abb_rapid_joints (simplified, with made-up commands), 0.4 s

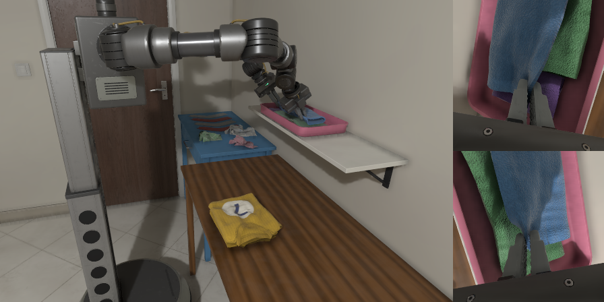R joints 96 32 -109 82 -43 -13 49, 732 -215 386, 58 20 -79, 81 -7 58, 7. L joints 88 6 -93 58 -50 -14 39, 752 0 386, 53 -31 -79, -81 7 -58, 6. Torso joints 923. Base. Camera 19 -1168 699, 35 86 -38, 93 -37 1
T_ROB_R: MoveAbsJ [95.8,31.5,-108.9,82.1,-42.6,-12.7,49.4], v10, fine, tool0;
T_ROB_R: g_MoveTo 7.1;
T_ROB_L: MoveAbsJ [87.7,5.6,-93.5,58.2,-49.8,-13.7,38.5], v10, fine, tool0;
T_ROB_L: g_MoveTo 5.7;
Set_torso [922.8];
Set_base [0.0,0.0,0.0];

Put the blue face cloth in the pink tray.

T_ROB_R: MoveAbsJ [95.4,31.7,-108.9,82.4,-42.7,-12.8,49.6], v20, fine, tool0;
T_ROB_R: g_MoveTo 6.0;
T_ROB_L: MoveAbsJ [87.3,5.8,-93.4,59.0,-50.0,-14.0,38.9], v20, fine, tool0;
T_ROB_L: g_MoveTo 4.7;
